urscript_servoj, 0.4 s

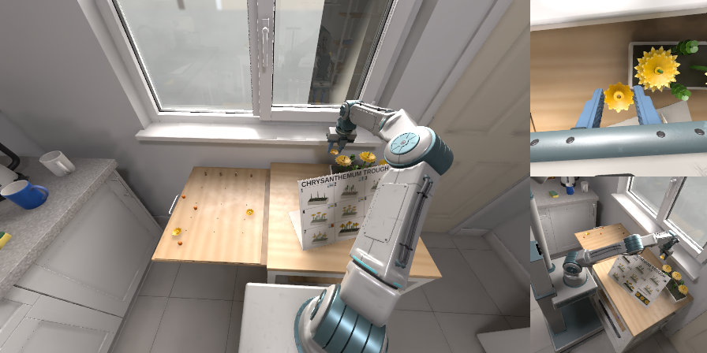R joints 34 54 45 65 -38 62 8, 732 -138 218, 20 0 -98, 0 -100 0, 38. Torso joints 536. Base. Head 3 46. Camera 4 154 769, 70 3 -72, 5 -100 0
servoj([0.5982, 0.9499, 0.7838, 1.1394, -0.6710, 1.0906, 0.1445])
rq_move(166)
set_torso([0.536])
set_base([0.000, 0.000, 0.0000])
set_head([0.0494, 0.7981])

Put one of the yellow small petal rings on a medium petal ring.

servoj([0.6143, 1.0573, 0.7766, 0.9254, -0.6908, 1.1703, 0.0721])
rq_move(189)
set_torso([0.537])
set_base([0.000, 0.000, -0.0001])
